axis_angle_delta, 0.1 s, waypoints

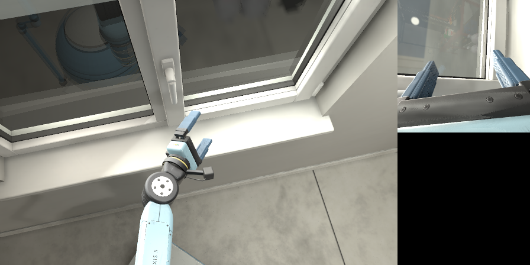R 637 142 1347, 95 8 -31, -22 -52 -82, 94. Camera 363 -25 2221, 28 18 -94, 54 -84 0

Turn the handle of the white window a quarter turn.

position: -0.5 -0.1 1.4; rotation: 0.90 0.41 0.12 10.1
